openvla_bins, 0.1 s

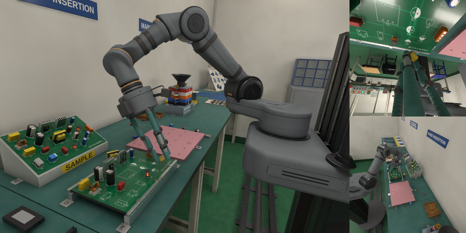R -35 111 581, 41 91 6, -45 14 88, 31. Base. Camera 353, 5 -96 -28

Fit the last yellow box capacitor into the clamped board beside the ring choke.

128 132 114 114 112 118 56 128 128 128
